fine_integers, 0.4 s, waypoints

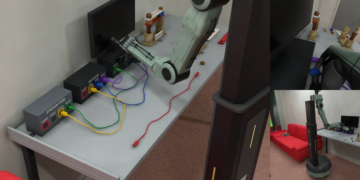R 679 -185 37, 40 1 -92, 10 -99 3, 5, tips 19 39 128, 24 72 131, 8 54 76, -13 52 67. Base. Camera -642 1056 1073, 60 -58 -56, -70 -72 0
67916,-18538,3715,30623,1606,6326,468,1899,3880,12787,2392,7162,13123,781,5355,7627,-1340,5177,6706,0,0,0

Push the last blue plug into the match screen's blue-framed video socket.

67912,-18408,3825,30649,1667,6339,635,1899,3780,12787,2393,7259,13124,779,5353,7637,-1342,5180,6697,22,0,0
